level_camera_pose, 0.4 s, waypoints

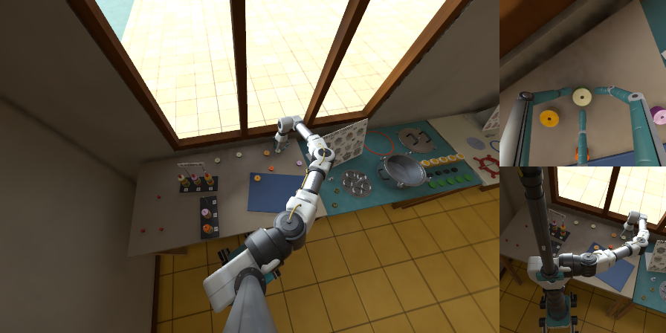R 214 1069 722, 0 100 0, 63 0 -78, 53, tips 0 -33 200, 29 17 200, -29 16 200. Base. Camera 1094, 0 88 48, 100 0 0
R553767430500600500563500422053t500500500i500500500m500500500 B500500500

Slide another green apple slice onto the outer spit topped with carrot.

R554770430500600500563500422036t500509499i493496500m506496500
